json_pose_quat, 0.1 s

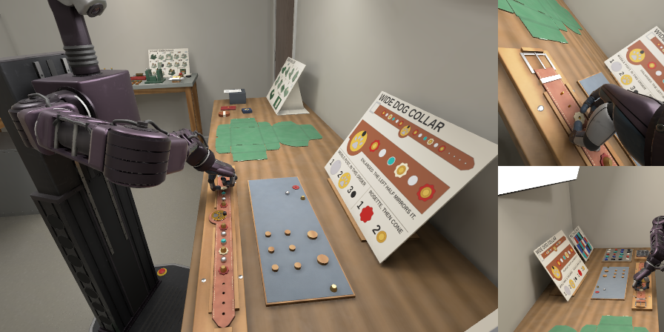R 367 63 903, 0 0 -100, 75 67 0, 9, tips 14 24 90, 15 54 92, 5 37 58, -8 35 51, -18 34 46. Camera 642 -545 1339, -26 84 -48, 96 28 -4
{"arm": {"position": [0.367, 0.063, 0.903], "rotation": [0.001, 0.409, 0.913, -0.002], "gripper": 0.009, "thumb": [0.014, 0.024, 0.090], "index": [0.015, 0.054, 0.092], "middle": [0.005, 0.037, 0.058], "ring": [-0.008, 0.035, 0.051], "little": [-0.018, 0.034, 0.046]}}

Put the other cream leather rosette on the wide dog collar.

{"arm": {"position": [0.367, 0.063, 0.898], "gripper": 0.006, "thumb": [0.014, 0.025, 0.090], "index": [0.015, 0.051, 0.091]}}
